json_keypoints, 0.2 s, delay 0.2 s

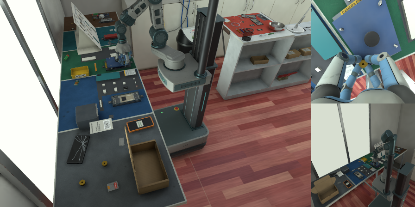R 378 -170 51, 0 0 -100, -98 -20 0, 19, tips 0 -19 156, 19 0 157, 0 19 157, -19 0 157. Base. Camera 588 1128 933, -23 -66 -71, -95 33 0
{"arm": {"points": [378.2, -170.2, 170.8, 397.3, -166.1, 50.8, 358.8, -174.0, 50.8], "thumb": [0.0, -19.0, 156.4], "index": [19.2, 0.0, 156.9], "middle": [0.0, 19.2, 156.9], "ring": [-19.1, 0.0, 157.0]}, "base": [0.0, 0.0, 0.000]}

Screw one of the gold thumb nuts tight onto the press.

{"arm": {"points": [378.0, -170.3, 170.6, 402.2, -165.4, 50.6, 353.5, -174.9, 50.7], "thumb": [0.0, -25.6, 156.9], "index": [26.2, 0.0, 157.2], "middle": [0.0, 26.2, 157.4], "ring": [-26.0, 0.0, 157.4]}, "base": [0.1, 0.0, 0.000]}
